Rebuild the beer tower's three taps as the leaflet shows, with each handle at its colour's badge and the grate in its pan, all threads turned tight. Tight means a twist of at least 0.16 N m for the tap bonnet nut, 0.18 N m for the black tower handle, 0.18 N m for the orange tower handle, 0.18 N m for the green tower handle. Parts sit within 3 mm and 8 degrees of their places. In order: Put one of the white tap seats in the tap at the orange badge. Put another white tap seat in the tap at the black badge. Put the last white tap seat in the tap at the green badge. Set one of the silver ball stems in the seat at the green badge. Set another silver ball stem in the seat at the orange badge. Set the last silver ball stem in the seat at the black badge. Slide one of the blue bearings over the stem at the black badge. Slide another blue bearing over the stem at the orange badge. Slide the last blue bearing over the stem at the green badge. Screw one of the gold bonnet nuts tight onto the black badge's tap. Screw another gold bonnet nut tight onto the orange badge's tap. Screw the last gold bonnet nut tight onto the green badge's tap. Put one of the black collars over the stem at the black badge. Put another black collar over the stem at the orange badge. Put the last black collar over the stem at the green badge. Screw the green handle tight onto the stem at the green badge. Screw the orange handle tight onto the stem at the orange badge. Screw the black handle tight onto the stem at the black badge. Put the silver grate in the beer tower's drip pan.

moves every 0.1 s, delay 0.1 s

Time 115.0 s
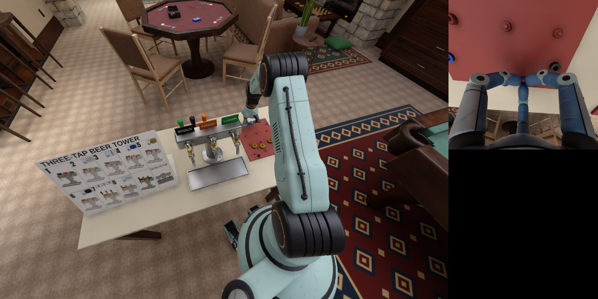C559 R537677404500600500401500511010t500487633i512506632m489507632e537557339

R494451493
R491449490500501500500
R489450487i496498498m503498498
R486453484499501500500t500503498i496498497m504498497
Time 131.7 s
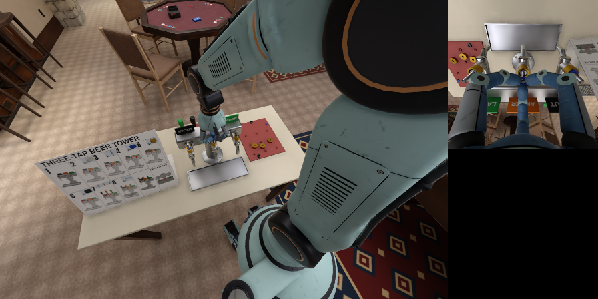C559 R489619333500600500402500522010t500487633i511506633m488506632e532507275

R500506500
R500505500
R500505500
R500506500
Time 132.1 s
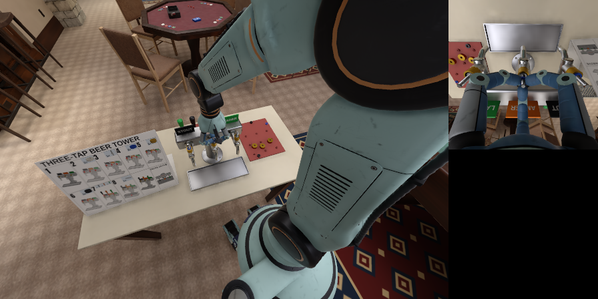C559 R489621333500600500402500522010t500487633i511506633m488506632e531508276

R500506500
R500505500
R500505500
R500504500t500503498i498497498m504499498
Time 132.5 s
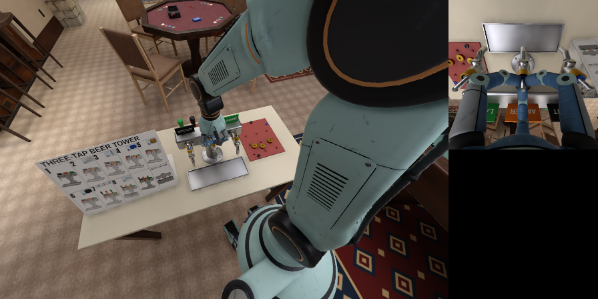C559 R489624333500600500402500522010t500487633i511506633m488506632e530508278

R500503500
R500500500
hold
hold
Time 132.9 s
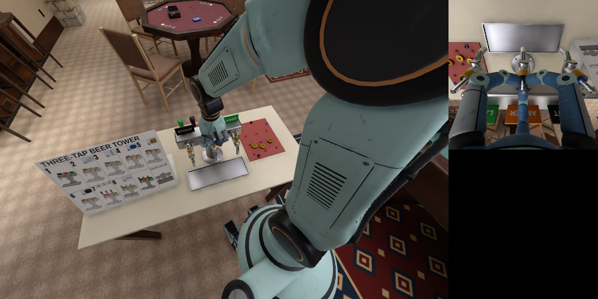C559 R489624333500600500402500522010t500487633i512506633m489506632e530508278

hold
hold
hold
R500499500t500502499i498499499m502499500
Rt500501500i499500500m501500500
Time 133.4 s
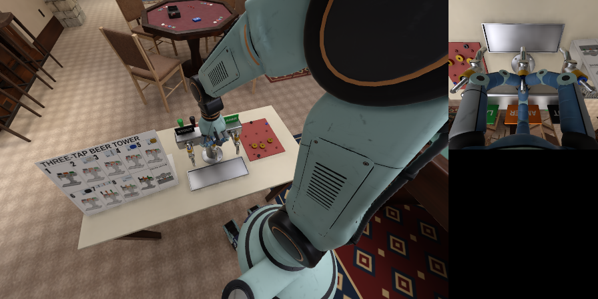C559 R489624333500600500402500522010t500487633i512506633m489506632e530508278

Rt500498500i501501500m499501500
Rt500496500i503502500m497502500
Rt500492500i506504500m494503500
Rt500494500
